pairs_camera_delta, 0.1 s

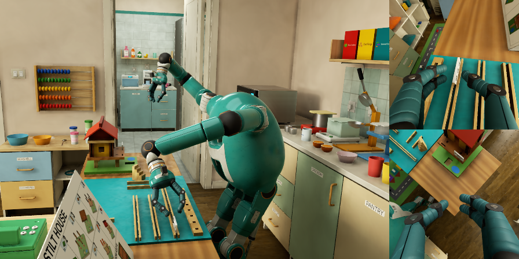R -216 -167 1927, -22 97 -11, -82 -12 55, 21, tips 0 -20 146, 12 18 146, -12 18 147. L -71 264 1151, 37 81 -46, -92 24 -31, 27, tips 0 23 146, 12 -21 147, -12 -22 147. Base. Camera 578, 3 -98 -21

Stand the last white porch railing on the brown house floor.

R: grip=-1 thumb thumb_x=+0 thumb_y=+0 thumb_z=+0 index index_x=+0 index_y=+0 index_z=+0 middle middle_x=+0 middle_y=+0 middle_z=+0 | L: position x=+1 y=+16 z=+3 rotation rx=+1.1 ry=-0.4 rz=-0.5 grip=-10 thumb thumb_x=+0 thumb_y=-5 thumb_z=+0 index index_x=+0 index_y=+5 index_z=+0 middle middle_x=+0 middle_y=+5 middle_z=+0 | base forward=+0 left=+0 turn_left=+0.0
